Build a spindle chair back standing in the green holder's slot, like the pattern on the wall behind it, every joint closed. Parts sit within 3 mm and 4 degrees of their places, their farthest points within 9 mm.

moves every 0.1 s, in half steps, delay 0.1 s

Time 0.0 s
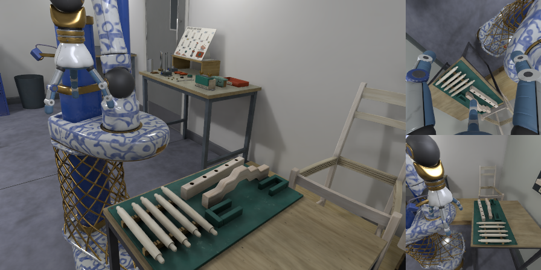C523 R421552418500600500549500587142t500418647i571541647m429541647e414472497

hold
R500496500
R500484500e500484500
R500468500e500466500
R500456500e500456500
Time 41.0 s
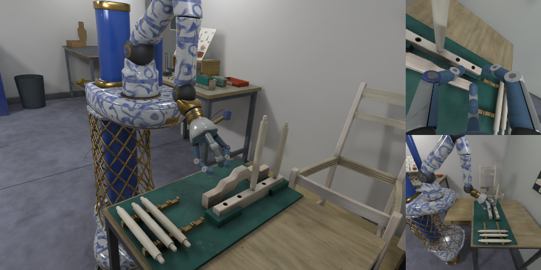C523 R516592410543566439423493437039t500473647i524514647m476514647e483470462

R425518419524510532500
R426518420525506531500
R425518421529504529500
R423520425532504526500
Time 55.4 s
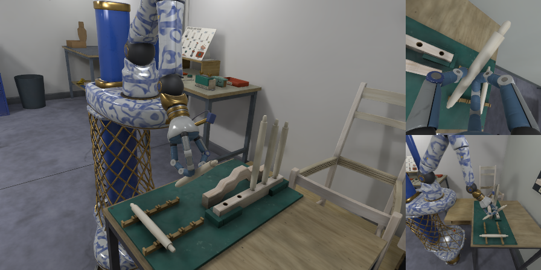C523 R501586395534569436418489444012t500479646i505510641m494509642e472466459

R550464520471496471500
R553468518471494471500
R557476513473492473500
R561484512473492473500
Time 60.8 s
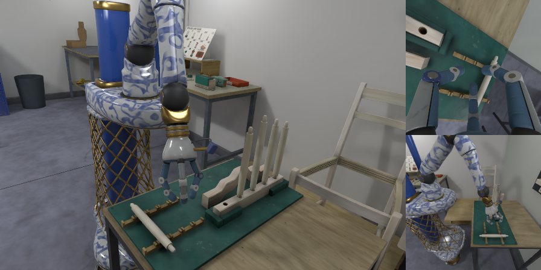C523 R490601384511593464421486440038t500473647i523513646m477513647e469475448

R439518458535496514500
R443518463532496509500
R454514472528496504500e449542458
R467510479521496502500
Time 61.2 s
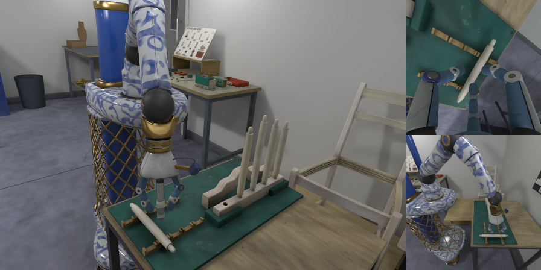C523 R479605377504599485424493436038t500473647i523513646m477513647e461482440

R480504487512496499500
R494502495504498499500
R498500501502500499500
R501500502
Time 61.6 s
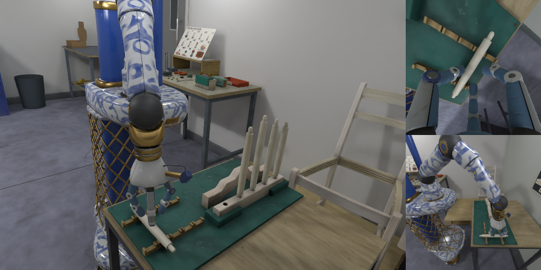C523 R476606375505600493425499434038t500473647i523513646m477513647e455487435

hold
R500506500502500503500
R499520498508500507500
R499532496509500508500
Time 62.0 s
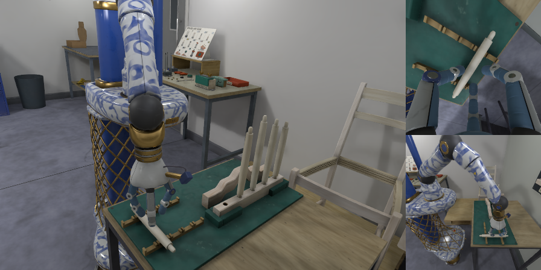C523 R476607375504600494425499434038t500473647i523513646m477513647e456487435

R498540497508500507500
R499538498505500504500
R500526500
R500514500
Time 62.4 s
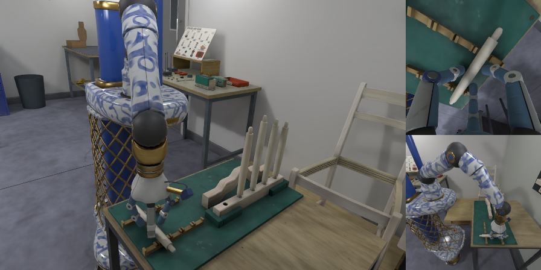C523 R475615375500600500425500434038t500473647i523513646m477513647e459495432

hold
hold
hold
Rt500506500i496498500m505497500
Rt500511500i491495500m510494500
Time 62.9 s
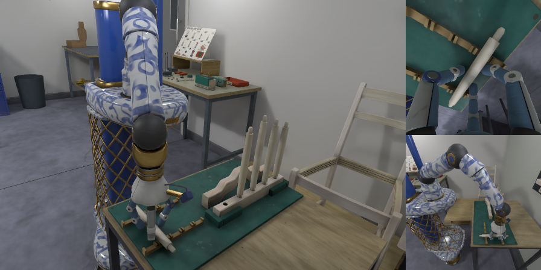C523 R475616375500600500425499434037t500473647i523513646m477513647e459497431

Rt500504499i495497499m505497498
Rt500511494i485491492m515491491
Rt500521487i476485483m524484482
Rt500527485i473482480m526483481
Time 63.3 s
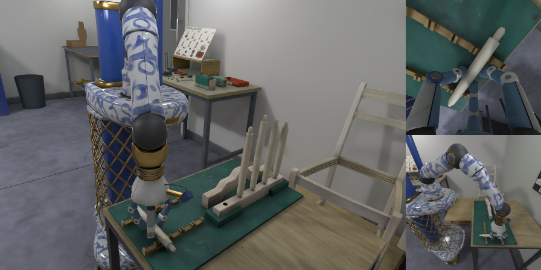C523 R475616375500600500425499434020t500478646i513510644m487510644e459497431

R500492500497500500500t500527484i483484486m517484487
R500478503492500493500t500526486i483484486m518484486
R509466506483502490500m518484485
R527458513473506490500i483484485
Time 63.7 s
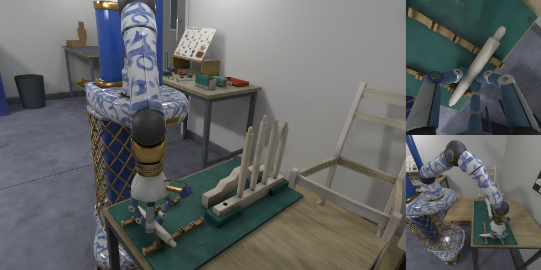C523 R475613375503600495425499434012t500479645i506509641m495509641e458494432

R548454524466506491500
R559454533463506487500
R561454539464504485500
R561456542465504483500
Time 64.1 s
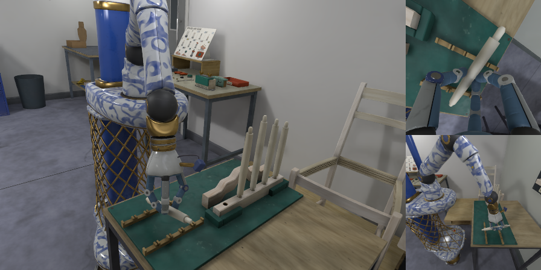C523 R486603380510595471422490439012t500479645i506509641m495509641e462480441

R555456544466502481500
R551458542466502478500
R544460540468500477500e518474534
R541462539469498475500e515482527
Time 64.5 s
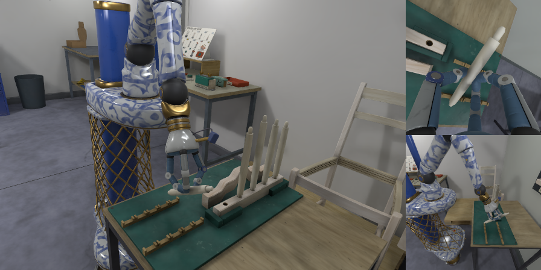C523 R498594388523582448419486443012t500479645i506509641m495509641e469470452

R539462536469498475500e507490517
R534460529468498474500e506498508
R532462523470498473500
R534464522470498473500
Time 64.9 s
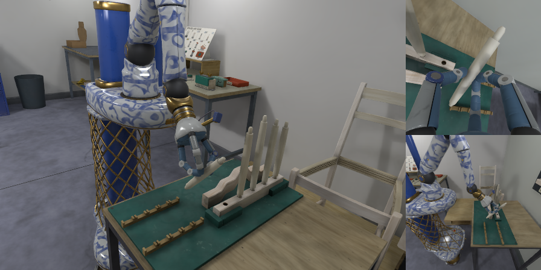C523 R506585395537563432418489445012t500479645i506509641m495509641e471468456

R535470517470498473500
R536478511470496473500
R536488505470496473500
R536498501470496473500
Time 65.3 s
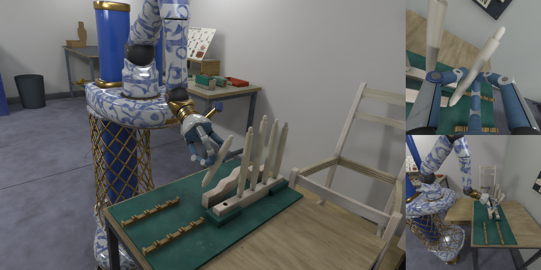C523 R514579398549539422417493445012t500479645i506509641m495509641e475472453

R530506497470494473500
R525514494470492473500
R517516493475494476500
R508518491481496481500
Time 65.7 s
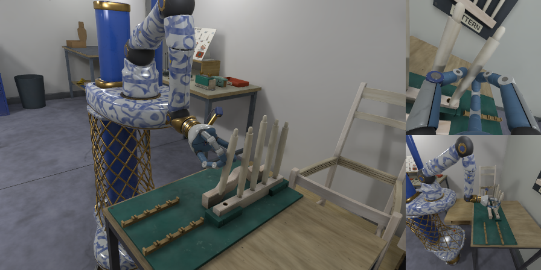C523 R521579398557512419419498442012t500479645i506509641m495509641e482488445

R504512495489496488500
R500506497495498494500
hold
hold
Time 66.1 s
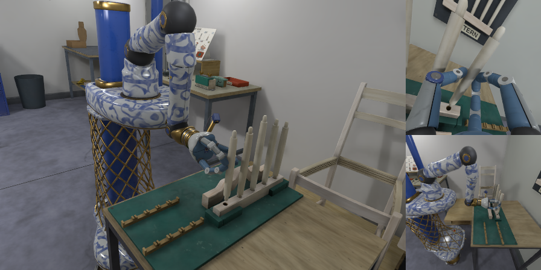C523 R521581397559502420420500441012t500479645i506509641m495509641e483499440

hold
R500508500
R500516500
R500520500
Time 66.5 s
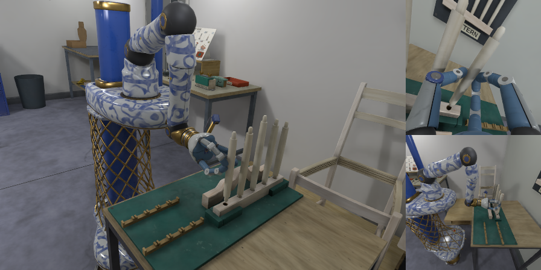C523 R521582397559502419419500441012t500479645i506509641m495509641e483499440

R498522501
R498520501
R498514501
R498510501501500502500
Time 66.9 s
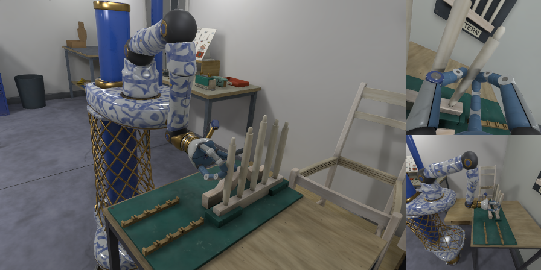C523 R521586397559502419419500441012t500479645i506509641m495509641e484504439

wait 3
Rt500523488i484487487m515487487
Rt500513494i495494496m504494496
Rt500499500i510502504m489503504
Rt500495501i515505505m482504505
R500504500t500494501i516505505m481503505
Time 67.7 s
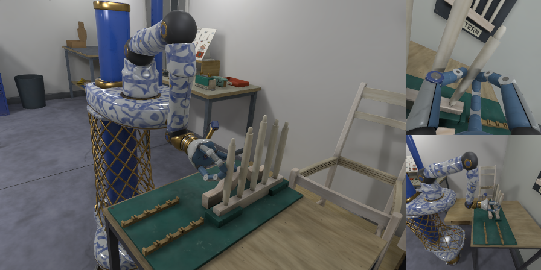C523 R521587397559502419419500441015t500479645i508510642m494510641e484505439

Rt500495501i513503503m487502503
Rt500498500i505500501m495501501
Ri501499500m500500501
R495498506504500502500t500501500i499499500m501500500
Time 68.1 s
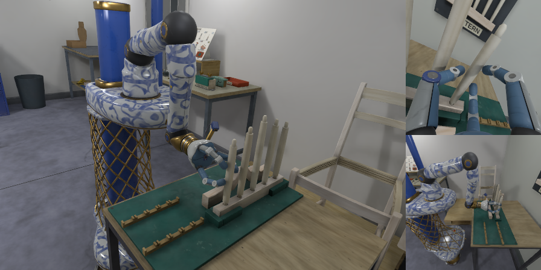C523 R521587397559503419419500441038t500473646i524514647m476513646e484505439

R487498517510500507500
R484496522517500513500
R483494520521498519500e492434523
R482492516524496522500
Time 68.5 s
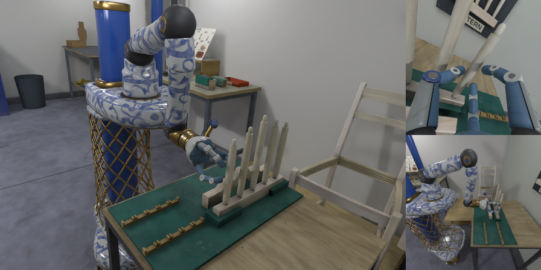C523 R519587400559511420419500441037t500474646i523513647m477513646e483500440

R483490515526498525500
R486486515527498527500
R490482517526496528500
R493478520526494528500
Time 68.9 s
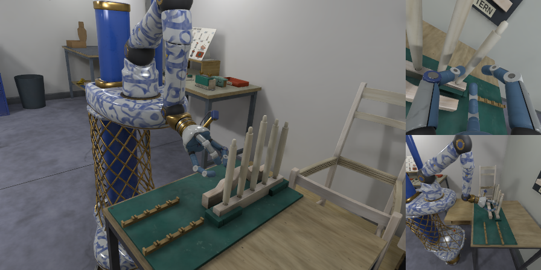C523 R516586403556535425421497439036t500474646i523513647m477513646e479483447

R497476522527494530500
R502468526527492530500
R507462530527492530500
R514452532527490530500
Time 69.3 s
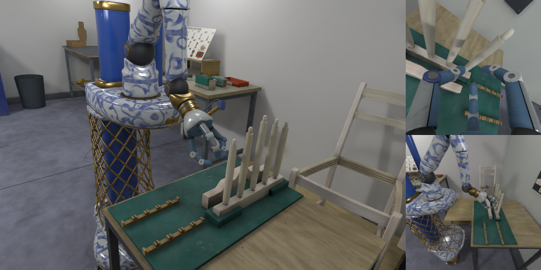C523 R515580409548562438426492433036t500474646i523513647m477513646e471461465

R523442535527488530500
R534432532526486528500
R547424530526486528500
R558420522526486528500
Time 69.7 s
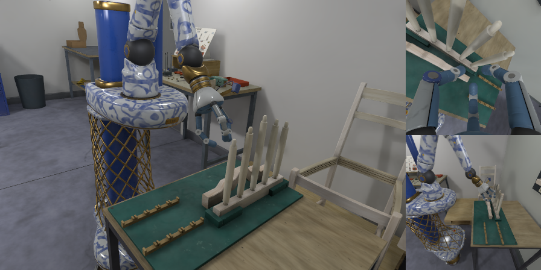C523 R519570416540579453433490427036t500474646i523513647m477513646e466452479

R571418515525486527500e507496520
R580420503525484527500e522510489
R586424491526486528500
R590436488526486528500
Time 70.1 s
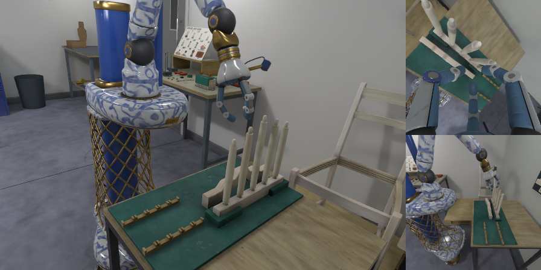C523 R532553419526592471443491419036t500474646i523513647m477513646e467450485

R581452485526486528500
R563468484522488523500
R542482486517492517500
R521492492510496510500
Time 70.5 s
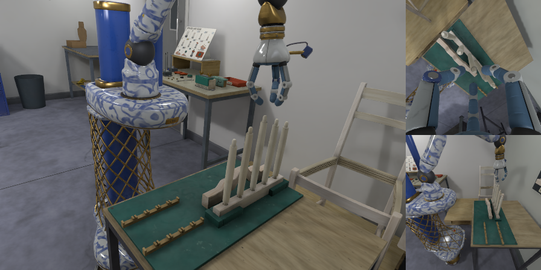C523 R548541417509599490452496412036t500474646i523513647m477513646e482461474

R506498495504498505500
hold
hold
hold
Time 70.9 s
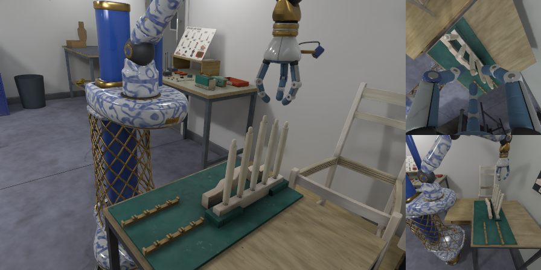C523 R551540416504600495454497411036t500474646i523513647m477513646e486466470

R500500500t500504500i495497500m504498500
hold
Rt500504500i495497500m504498500
Rt500504500i495497500m504498500
Rt500504500i495497500m504498500
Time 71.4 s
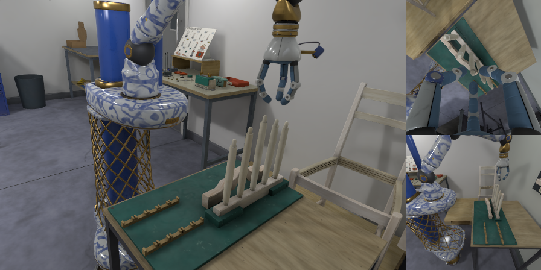C523 R551540416504600495454497411028t500478646i519511647m481511646e486466470

Rt500504500i495497500m504498500
Rt500504500i495497499m504497500
Rt500504500i495497499m504497500
Rt500504500i495497500m504497500
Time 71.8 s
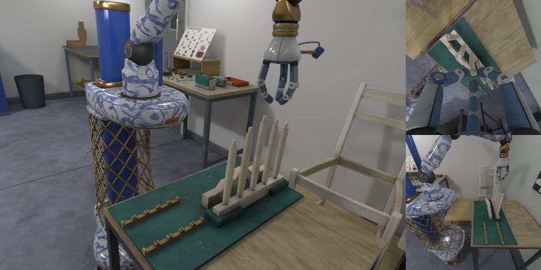C523 R551540416505600495454497411017t500483646i513507647m485509647e486466470

Rt500504500i496498500m505498500
Rt500504500i496498500m505498500
Rt500504500i495497500m505498500
Rt500504500m505497500
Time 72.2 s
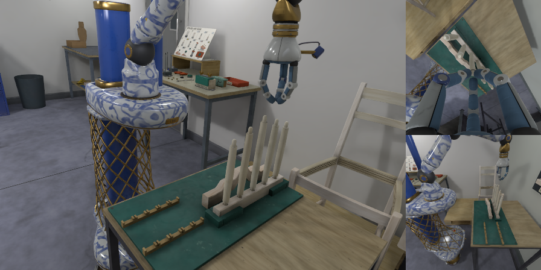C523 R551540416505600495454497411006t500488646i508505647m490506647e486466470

Rt500505500i497498500m505497500
Rt500505500
Rt500504500m502499499
R494502495t500504498i492496496m507496496
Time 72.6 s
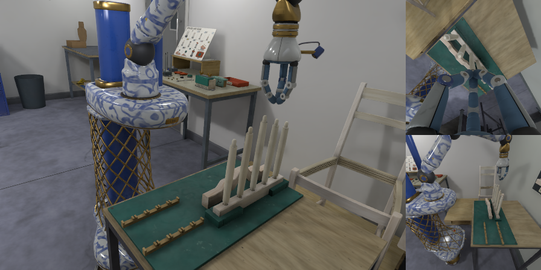C523 R551540416505600495454497411000t500492647i507503648m493504648e486466470

R482508486501496502500t500505497m508495496
R467516475501494502500
R454526464502492503500i493496496
R442530456502492503500
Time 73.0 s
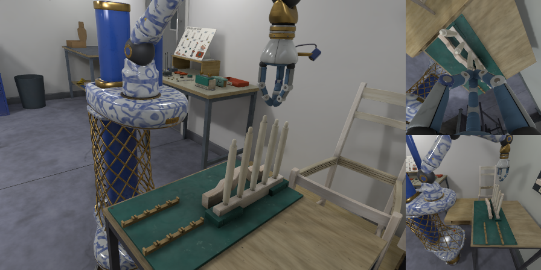C523 R547542413504600495456497410000t500492647i506503648m494504648e485466469

R433536450502490503500
R432538448502490503500t500504498i493496496m507496496
R433540450504490505500i494496496
R442538456502490503500m506496496
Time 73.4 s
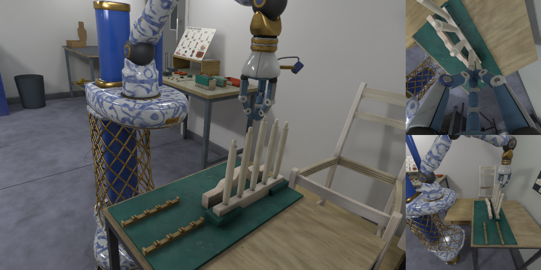C523 R534549403502600498462498407000t500492647i506503648m494504648e480467463

R453538463502492503500
R467534475
R484530489500498503500
R496524501
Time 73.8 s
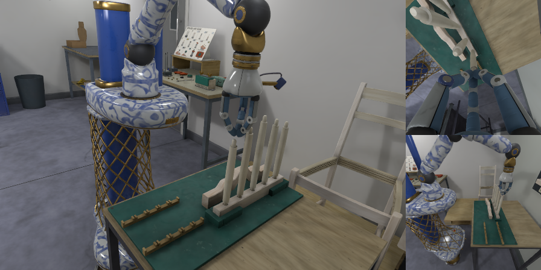C523 R523558395500600500468500405000t500492647i506503647m494503648e478470457

R498520507
R496526508t500506497i490495495m509495495
R496536505
R500534503t500506497m509496496
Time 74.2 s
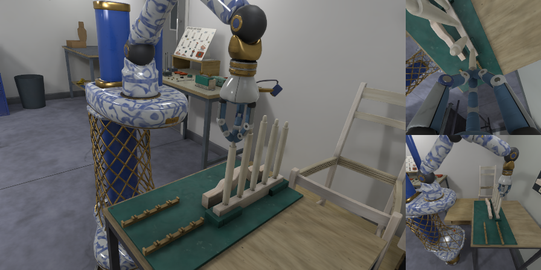C523 R522561396499600499468499405000t500492647i506502647m494502647e478470457

Rm509496495
R501522502
hold
hold
R501484502
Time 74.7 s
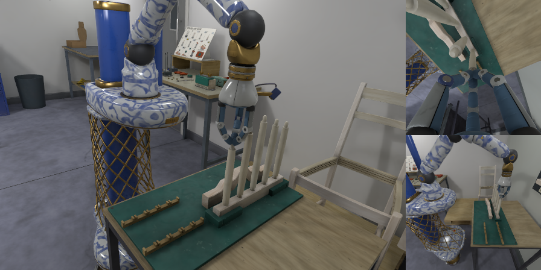C523 R522563396499600499468498405000t500493647i506502647m494502647e478470457

R504450505
R527436520t500506497i491496495m509496496
R549444539t500507497i490495494m510495495
R557474540t500508496i488494493m512494494
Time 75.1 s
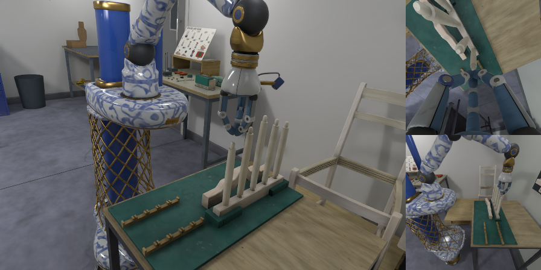C523 R524555398499600499468499405000t500493647i505502647m494503647e478468460

R548502534t500510495i487493492m513493492
R527518520i485493491m514492491
R509524508t500511494i484492490m515492490
R498524504t500509495i487493492m512493492
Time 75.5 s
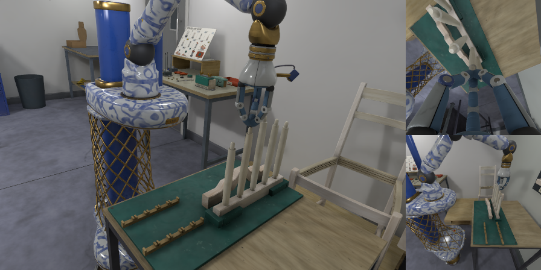C523 R534553405499600499468499405000t500492647i506502648m494503647e482468463

R496524505t500504498i494497496m505497497
R496536505t500506497i489495495m508496496
R498542501t500507497m509496496
R498534501i489495495
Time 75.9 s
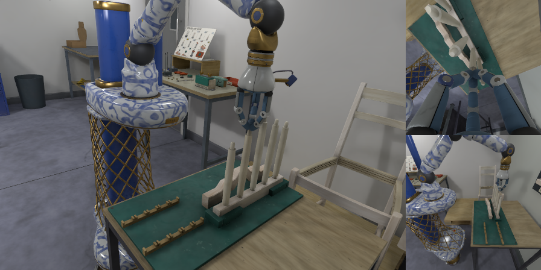C523 R534557406499600499468499405000t500492647i506502647m495502647e482468463

R498522501
R500488500
R504452502
R524434519i490496494m509495495
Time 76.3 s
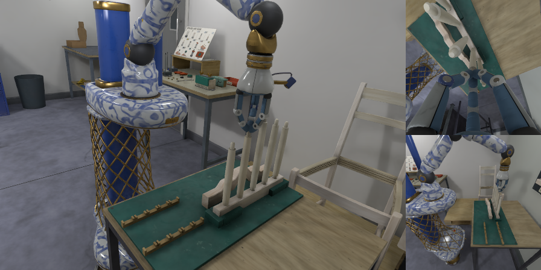C523 R533557406499600499468499405000t500492647i505502648m495503647e482468463

R545444541t500508496i489495493m511494494
R555476544t500509495i487494492m512493493
R546502536t500510495i486493491m513493492
R525516521t500511494i485493490m514492491
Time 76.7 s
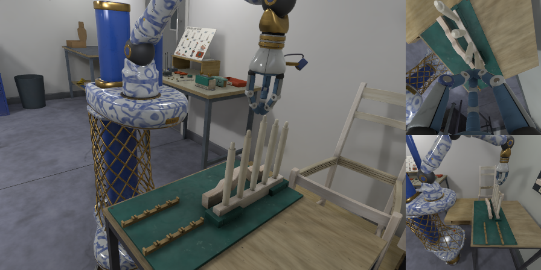C523 R541547412499600499468499405000t500492647i506502648m494503648e484467467

R509524508t500511494i484492490m515492490
R498526501t500509495i487494492m512493492
R496526501t500504498i493497496m505497497
R498536501t500506496i489495494m508496495
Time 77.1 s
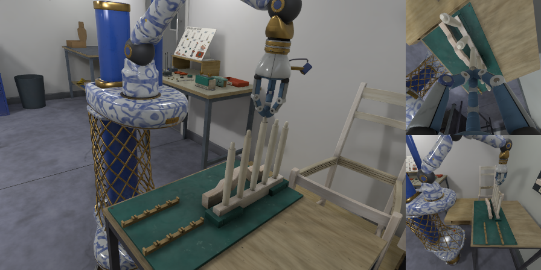C523 R545550415499600499468499405000t500492647i506502648m495502647e486468468

R500542500t500507497
R499532498m509496496
Rt500507497i489496495
hold
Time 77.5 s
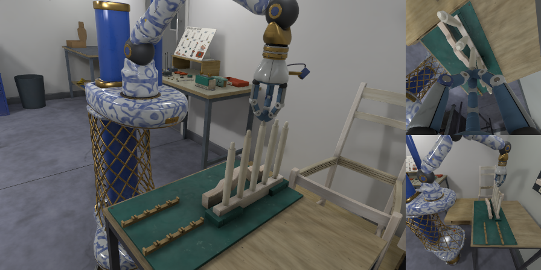C523 R544553415500600498468498405000t500492647i506501647m494502646e487468467

hold
R500502500
R505482504e492496499
R527478520
